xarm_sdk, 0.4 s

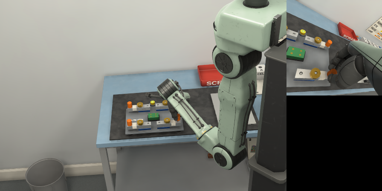R 459 -136 94, 0 -1 -100, 33 -94 1, 11, tips 20 40 148, 31 69 150, 8 72 150, -13 51 67. Base. Camera -501 911 1222, 61 -54 -58, -70 -71 -8
arm.set_servo_cartesian([459.4, -136.1, 93.6, 179.3, 0.3, 19.5])
arm.set_gripper_position(84)
arm.move_thumb(19.6, 40.3, 148.0)
arm.move_index(31.1, 69.4, 149.8)
arm.move_middle(7.7, 72.1, 149.6)
arm.move_ring(-13.5, 51.4, 66.9)
base.move(0.0, 0.0, 0.0)

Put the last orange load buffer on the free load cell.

arm.set_servo_cartesian([459.5, -136.4, 84.9, 179.3, 0.3, 19.5])
arm.set_gripper_position(1)
arm.move_thumb(21.5, 61.1, 140.7)
arm.move_index(29.0, 59.0, 146.1)
arm.move_middle(7.1, 62.3, 144.8)
arm.move_ring(-13.5, 51.4, 66.8)
